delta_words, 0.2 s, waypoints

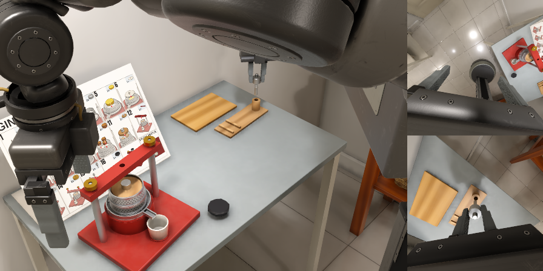R 153 777 1310, 0 100 0, 100 0 5, 27. L -167 391 391, 0 100 0, 1 0 100, 110. Base. Camera 909, -2 61 79, 100 2 0

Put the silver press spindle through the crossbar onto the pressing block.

R left 30 up 40 near 30 tipaway 0 close 8 L down 1 B500500499
